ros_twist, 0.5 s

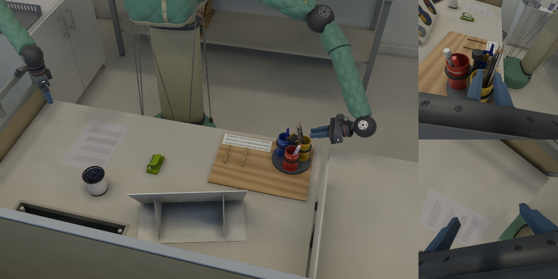R 563 -423 221, 0 0 -100, -78 -63 0, 110. L 585 766 164, -8 -91 -40, -100 9 0, 19. Base. Camera 1947 601 1519, -67 -14 -72, -17 98 -3

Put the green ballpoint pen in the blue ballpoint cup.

right_twist: {linear: {x: -0.001, y: 0.000, z: 0.000}, angular: {x: 0.00, y: 0.00, z: 0.00}}
right_gripper: {position: 0.110}
left_twist: {linear: {x: 0.002, y: 0.033, z: 0.148}, angular: {x: 0.00, y: 0.00, z: 0.00}}
left_gripper: {position: 0.019}
cmd_vel: {linear: {x: 0.000, y: 0.000}, angular: {z: 0.000}}
